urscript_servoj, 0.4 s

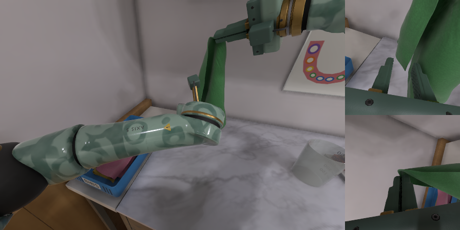R joints 151 83 -86 124 -111 67 -111, 519 -309 424, 91 34 -24, 2 -60 -80, 2. L joints 109 -17 -85 86 51 -86 101, 534 -274 209, 76 -53 -37, -58 -82 -1, 31. Torso joints 172. Base. Head -25 32. Camera 227 -38 424, 77 -36 -53, -42 -91 0
servoj([2.6288, 1.4430, -1.4950, 2.1630, -1.9341, 1.1655, -1.9324]) # right
rq_move(251) # right
servoj([1.9044, -0.2950, -1.4772, 1.5090, 0.8975, -1.4938, 1.7715]) # left
rq_move(183) # left
set_torso([0.172])
set_base([0.000, 0.000, 0.0000])
set_head([-0.4368, 0.5584])

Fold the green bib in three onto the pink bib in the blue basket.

rq_move(248) # right
servoj([1.8940, -0.3158, -1.4895, 1.4318, 0.8641, -1.4214, 1.7265]) # left
set_base([0.000, 0.000, 0.0001])
